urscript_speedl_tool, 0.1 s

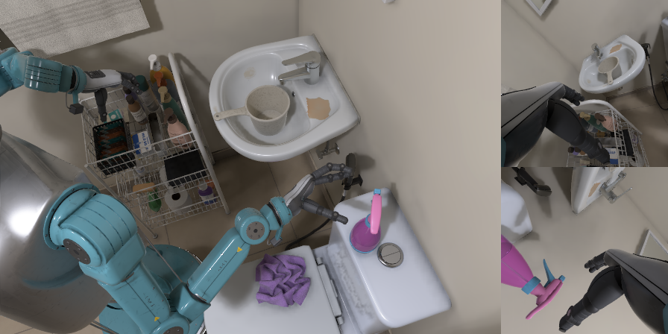R 128 834 366, 99 0 -17, 17 0 99, 96, tips 15 -12 123, 21 106 124, 4 106 125. L -425 794 638, 0 100 0, -68 0 -73, 96, tips 15 12 123, 21 -106 124, 4 -106 125. Camera 1396, -9 88 47, 99 10 0

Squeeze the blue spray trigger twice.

speedl(in_tool([0.101, 0.000, 0.001, 0.00, 0.00, 0.00]), a=5) # right
rq_move(0) # right
set_thumb([0.000, 0.000, 0.000]) # right
set_index([0.000, 0.000, 0.000]) # right
set_middle([0.000, 0.000, 0.000]) # right
speedl(in_tool([-0.001, -0.001, 0.096, 0.00, 0.00, 0.00]), a=5) # left
rq_move(0) # left
set_thumb([0.000, 0.000, 0.000]) # left
set_index([0.000, 0.000, 0.000]) # left
set_middle([0.000, 0.000, 0.000]) # left
